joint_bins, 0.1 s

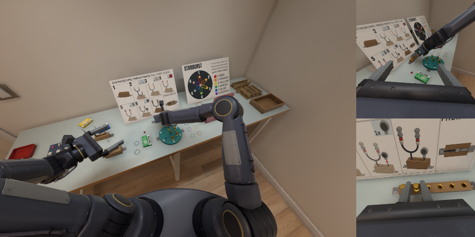R joints -12 67 28 82 67 -36 87, 629 119 43, 68 27 -68, 37 -93 0, 22. L joints 58 3 2 131 73 71 24, 367 301 204, 77 -59 -24, -63 -77 -12, 110. Torso joints 512. Base. Camera 51 1 673, 66 -1 -75, -1 -100 0

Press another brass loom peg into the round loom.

128 128 128 128 128 128 128 0 128 128 128 128 128 128 128 255 128 128 128 128
